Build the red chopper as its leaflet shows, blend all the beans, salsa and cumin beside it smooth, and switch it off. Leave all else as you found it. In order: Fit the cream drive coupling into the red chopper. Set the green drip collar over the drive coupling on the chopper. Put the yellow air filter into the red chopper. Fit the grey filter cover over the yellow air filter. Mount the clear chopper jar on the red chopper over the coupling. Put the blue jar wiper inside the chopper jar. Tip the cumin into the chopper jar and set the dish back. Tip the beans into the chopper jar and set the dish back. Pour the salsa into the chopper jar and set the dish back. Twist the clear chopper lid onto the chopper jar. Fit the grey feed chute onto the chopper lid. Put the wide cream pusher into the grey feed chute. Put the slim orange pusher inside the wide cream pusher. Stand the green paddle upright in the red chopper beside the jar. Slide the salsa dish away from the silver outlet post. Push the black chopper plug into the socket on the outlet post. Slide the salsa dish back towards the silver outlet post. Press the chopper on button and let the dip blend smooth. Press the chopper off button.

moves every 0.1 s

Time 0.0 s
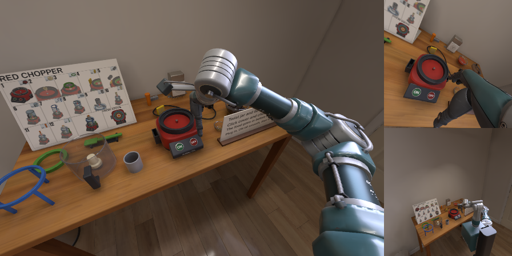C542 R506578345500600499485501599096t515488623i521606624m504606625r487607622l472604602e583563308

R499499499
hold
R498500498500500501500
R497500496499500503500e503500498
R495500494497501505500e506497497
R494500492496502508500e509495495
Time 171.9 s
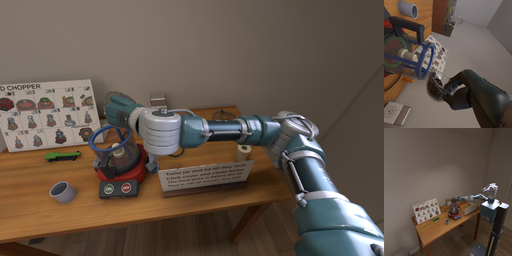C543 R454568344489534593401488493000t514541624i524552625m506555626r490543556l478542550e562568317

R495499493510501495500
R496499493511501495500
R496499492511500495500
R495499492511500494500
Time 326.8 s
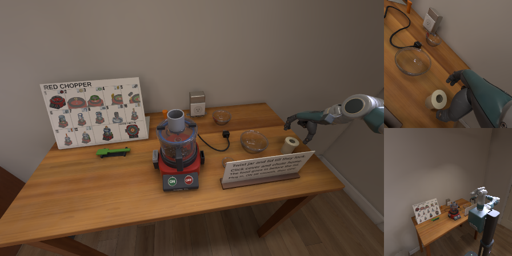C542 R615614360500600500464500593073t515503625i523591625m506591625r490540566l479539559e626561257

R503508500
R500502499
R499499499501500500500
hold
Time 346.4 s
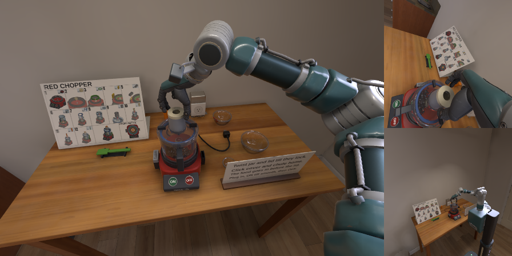C542 R488570345501600500417500556062t515508625i524585626m506585626r490540565l478540558e582545309

hold
Ri499499500m500499500l501499502
R499492498t500504500i499495500m500495500l501499501
R499481498
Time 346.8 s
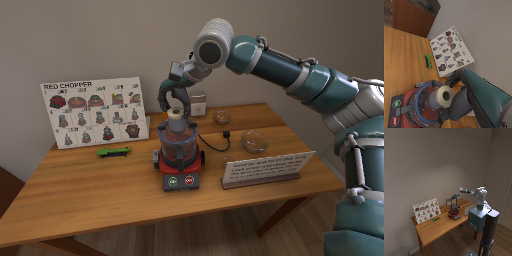C542 R488568345501600500417500556058t515509625i523583626m506583626r490540566l479539560e582544309

R499474499t500504500i500495500m500495500
R499476499t500504500e495488500
R498484499t500505499i500497499m500497499e497490499
Rt500499500i500499500m501500500
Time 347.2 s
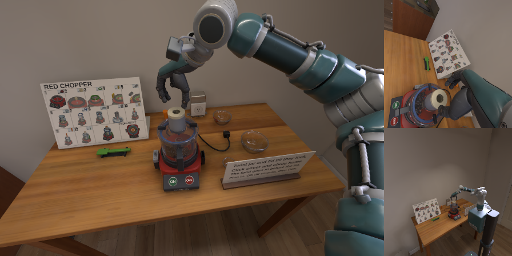C542 R487560345500600500417500556048t515515624i523578625m506579625r490540566l479539560e581539309

Rt500501500
Ri500501500m500501500
Rt500501500
hold
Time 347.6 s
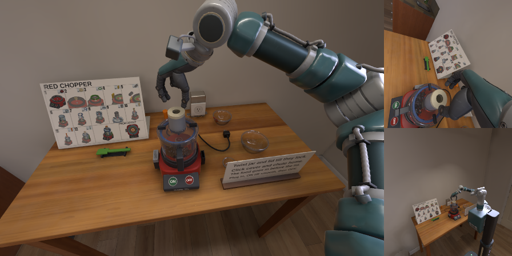C542 R487560345501600500417500556050t515514624i523579625m506579625r490540566l479539560e580539309

hold
R500500498
hold
hold
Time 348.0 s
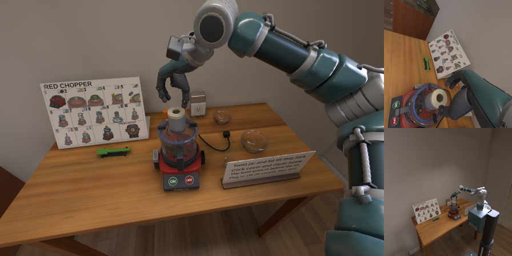C542 R488560345500600500417500556050t515514624i523579625m506579625r490540566l479539560e581539309

hold
B501500500
B508504500
B519509500
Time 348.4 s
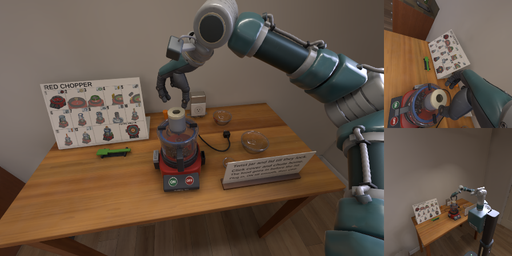C542 R487559346500600501417500556050t515514624i523579625m506579625r490540566l479539560e580539309

B532515500
R496502502499500499500 B541519501
B544522501
R499500500 B542520501
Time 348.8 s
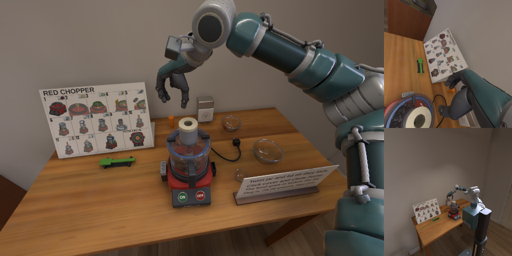C543 R487561346501600500418501557050t515514624i523579625m506579625r490540566l479539560e579540309

B534516500
B522510500
hold
hold
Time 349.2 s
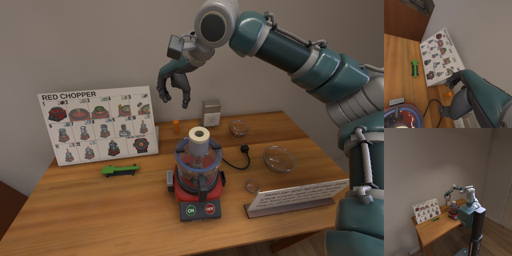C542 R490558343501600500417501556050t515514624i523579625m506579625r490540566l479539560e583537306

hold
hold
hold
hold
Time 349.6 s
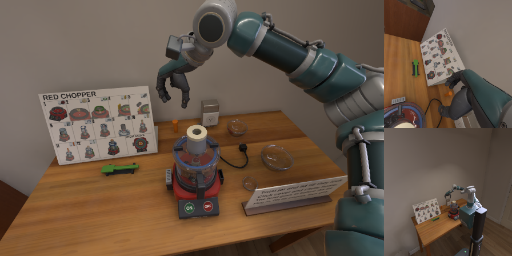C541 R488557345501600500417501556050t515514624i523579625m506579625r490540566l479539560e581537309

hold
hold
hold
hold
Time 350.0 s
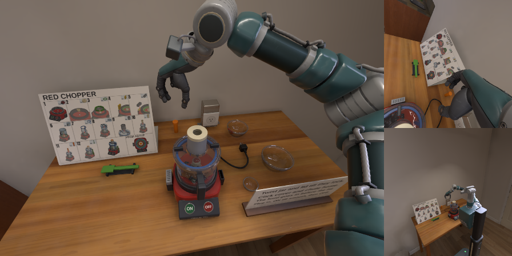C542 R488557344501600500417501556050t515514624i523579625m506579625r490540566l479539560e581537309

hold
hold
hold
hold
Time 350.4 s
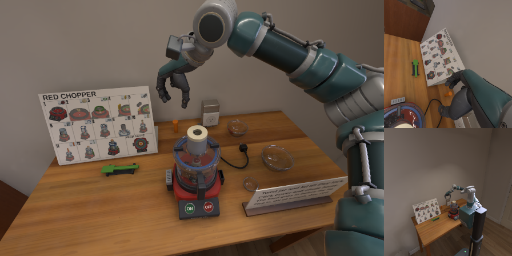C542 R488557345501600500417501556050t515514624i523579625m506579625r490540566l479539560e581537309

hold
hold
hold
hold
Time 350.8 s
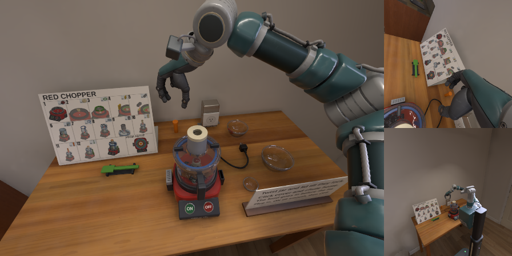C542 R488557345501600500417501556050t515514624i523579625m506579625r490540566l479539560e581537309

hold
hold
hold
hold
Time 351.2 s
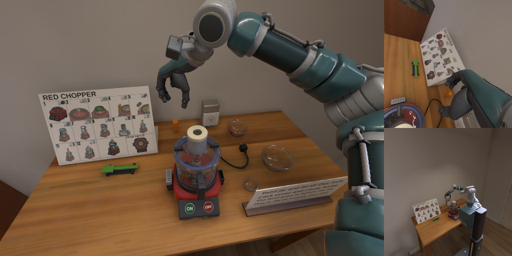C542 R488557345501600500417501556050t515514624i523579625m506579625r490540566l479539560e581537309

hold
hold
hold
hold
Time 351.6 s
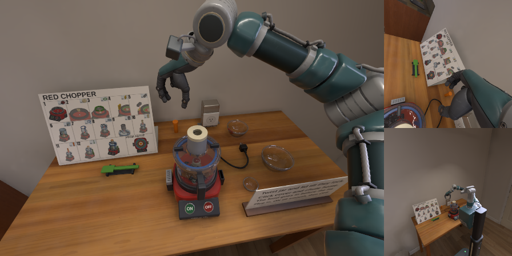C542 R488557345501600500417501556050t515514624i523579625m506579625r490540566l479539560e581537309

hold
hold
hold
hold
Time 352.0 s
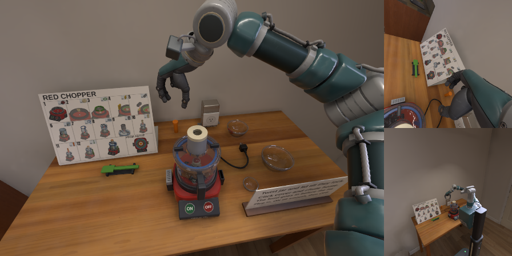C542 R488557345501600500417501556050t515514624i523579625m506579625r490540566l479539560e581537309

R498505504500501500500
R497512511500503500500
R495524523500506500500
R494532532500509500500
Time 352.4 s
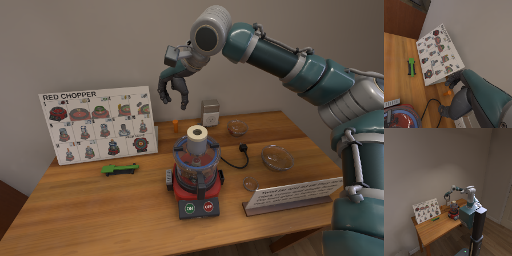C541 R487564351501600499420501560050t515514624i523579625m506579625r490540566l479539560e580539310

R492539538500510500500
R492541540501511500500
R492542540501511500500e486517509
R493541540501511501500e484515509
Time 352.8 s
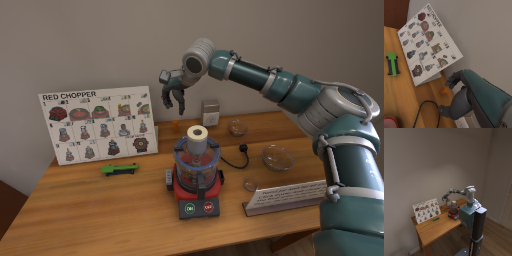C542 R485581367501600499430501571050t515514624i523579625m506579625r490540566l479539560e574546314

R492540540501511501500
R492541541501511500500
R492541541501511500500
R492540540501511500500
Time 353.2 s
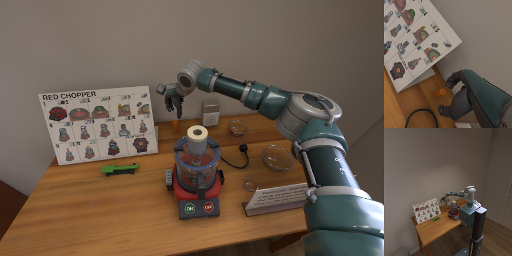C542 R482597384500600499442501581050t515514624i523579625m506579625r490540566l479539560e565552318

R493537537501510501500
R494532531501509501500
R496523522501506500500
R497513513501504500500
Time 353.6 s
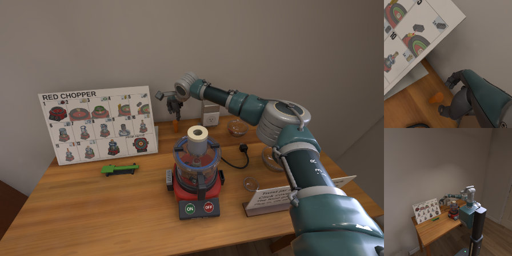C542 R482610399500600499451501587050t515514624i523579625m506579625r490540566l479539560e556560323

R498505506
hold
hold
hold
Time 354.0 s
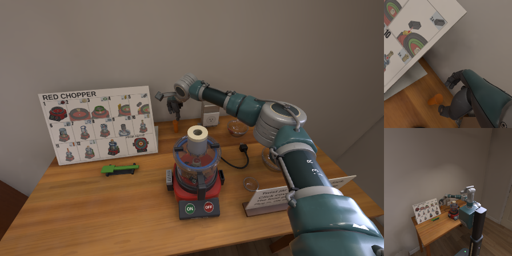C542 R482611400500600500452500588050t515514624i523579625m506579625r490540566l479539560e555561323

hold
hold
hold
hold
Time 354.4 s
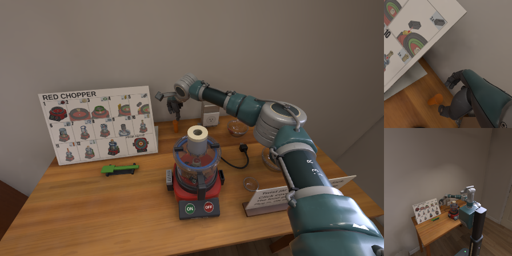C542 R482611400500600500452500588050t515514624i523579625m506579625r490540566l479539560e555561323

hold
hold
hold
hold
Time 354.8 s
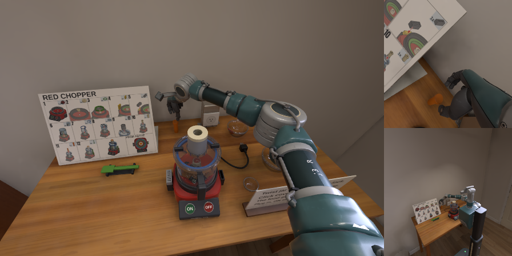C542 R482611400500600500452500588050t515514624i523579625m506579625r490540566l479539560e555561323

hold
hold
hold
hold
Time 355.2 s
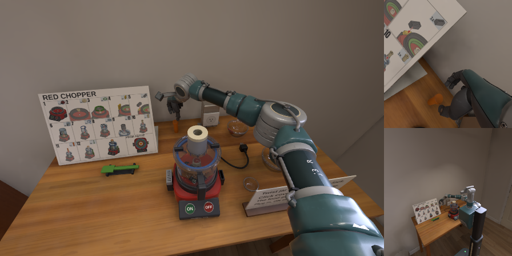C542 R482611400500600500452500588050t515514624i523579625m506579625r490540566l479539560e555561323

hold
hold
hold
hold
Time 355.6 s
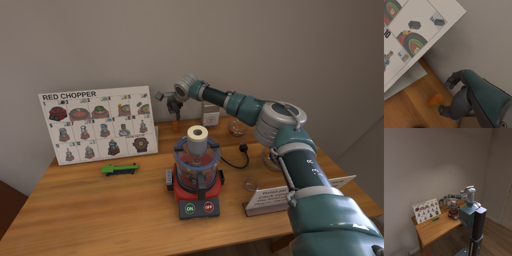C542 R482611400500600500452500588050t515514624i523579625m506579625r490540566l479539560e555561323

hold
hold
hold
hold
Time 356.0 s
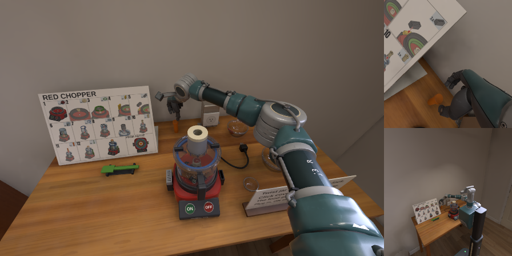C542 R482611400500600500452500588050t515514624i523579625m506579625r490540566l479539560e555561323

hold
hold
hold
hold
